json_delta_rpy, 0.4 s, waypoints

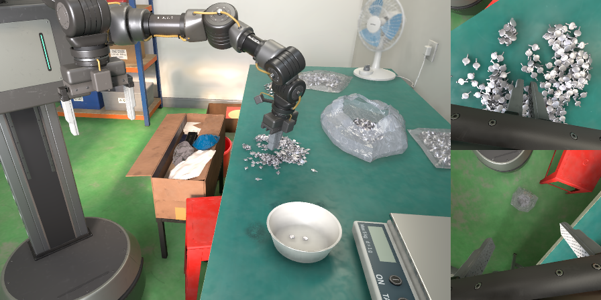R 510 83 258, 0 0 -100, 0 100 0, 110. L 511 598 27, -19 -1 -98, -4 100 0, 10. Camera 1179 -122 553, -69 54 -49, 62 79 0

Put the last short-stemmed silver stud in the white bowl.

{"right": {"position": {"x": 0.5, "y": 0.1, "z": -0.3}}, "left": {"position": {"x": 0.2, "y": 0.7, "z": -12.5}}}
